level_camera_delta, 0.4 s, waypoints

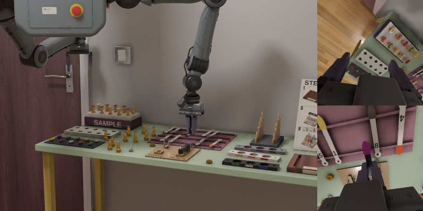R 138 515 2091, 0 100 0, 92 0 -39, 12. L -384 299 2482, 0 100 0, 99 0 13, 94. Base. Camera 582, 0 19 98, 100 0 0

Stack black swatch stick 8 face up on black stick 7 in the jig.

R477503419500500500496 L500500500 B500500500
